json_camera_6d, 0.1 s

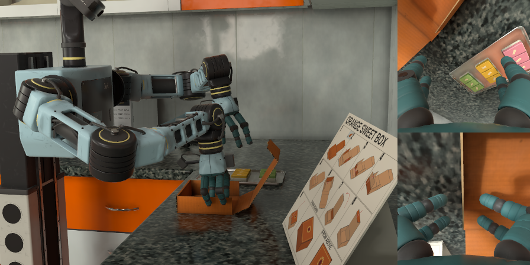R 49 179 1327, 13 98 15, 19 -17 97, 40, tips 19 -28 113, 19 28 112, -19 28 112, -19 -28 112. L 93 27 1544, 20 97 11, -55 1 84, 111, tips 19 64 131, 19 -64 131, -19 -64 131, -19 64 131. Base. Camera 1283, -2 -99 -16
{"right": {"position": [0.049, 0.179, 1.327], "rotation": [-0.973, 0.101, 0.206, 0.187, -0.170, 0.968], "gripper": 0.040, "thumb": [0.019, -0.028, 0.113], "index": [0.019, 0.028, 0.112], "middle": [-0.019, 0.028, 0.112], "ring": [-0.019, -0.028, 0.112]}, "left": {"position": [0.093, 0.027, 1.544], "rotation": [-0.814, 0.225, -0.535, -0.546, 0.015, 0.838], "gripper": 0.111, "thumb": [0.019, 0.064, 0.131], "index": [0.019, -0.064, 0.131], "middle": [-0.019, -0.064, 0.131], "ring": [-0.019, 0.064, 0.131]}, "base": [0.000, 0.000, 0.000]}

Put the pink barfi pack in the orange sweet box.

{"right": {"position": [0.033, 0.148, 1.308], "rotation": [-0.973, 0.093, 0.212, 0.195, -0.163, 0.967], "gripper": 0.041, "thumb": [0.019, -0.028, 0.113], "index": [0.019, 0.029, 0.113], "middle": [-0.019, 0.029, 0.113], "ring": [-0.019, -0.029, 0.112]}, "left": {"position": [0.066, 0.048, 1.622], "rotation": [-0.983, 0.122, -0.138, -0.154, -0.124, 0.980], "gripper": 0.111, "thumb": [0.019, 0.064, 0.131], "index": [0.019, -0.064, 0.131], "middle": [-0.019, -0.064, 0.131], "ring": [-0.019, 0.064, 0.131]}, "base": [0.000, 0.000, 0.000]}
